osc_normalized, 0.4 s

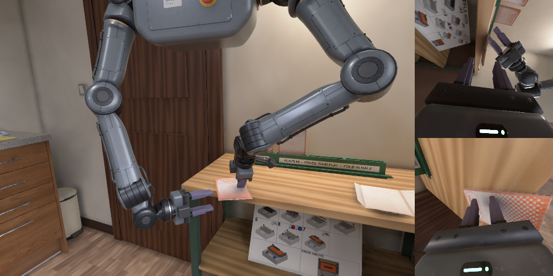R 122 -100 825, 57 19 -80, -76 -25 -60, 26. L -8 -13 801, 63 -78 0, 0 0 100, 44. Base. Camera -692 -223 1164, 94 28 -21, 28 -96 -3

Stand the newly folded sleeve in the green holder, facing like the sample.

[-0.005, 0.002, 0.003, 0.000, 0.000, 0.000, 0.41, 0.000, 0.002, -0.004, -0.006, -0.004, 0.002, 0.07, 0.000, 0.000, 0.000]
